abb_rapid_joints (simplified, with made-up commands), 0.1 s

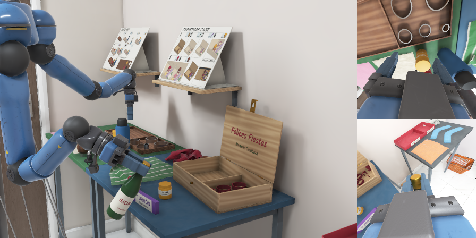R joints 40 -4 134 24 -73 -21, 484 -444 275, 85 -21 -48, -24 -97 0, 24. L joints 56 50 54 0 -104 -56, 424 729 184, 0 0 -100, 0 -100 0, 94. Torso joints 730. Base. Camera 472 -1574 662, 9 97 -21, 100 -10 -1
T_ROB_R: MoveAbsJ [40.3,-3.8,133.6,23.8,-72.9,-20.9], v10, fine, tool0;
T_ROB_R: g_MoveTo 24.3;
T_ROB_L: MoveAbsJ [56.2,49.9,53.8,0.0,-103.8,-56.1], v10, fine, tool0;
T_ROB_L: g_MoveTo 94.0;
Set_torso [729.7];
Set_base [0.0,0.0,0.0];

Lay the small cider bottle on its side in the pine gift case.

T_ROB_R: MoveAbsJ [40.1,-3.7,133.7,23.6,-73.3,-20.7], v20, fine, tool0;
T_ROB_R: g_MoveTo 0.0;
T_ROB_L: MoveAbsJ [56.2,50.0,53.5,0.0,-103.6,-56.0], v20, fine, tool0;
Set_base [1.5,-0.5,0.4];
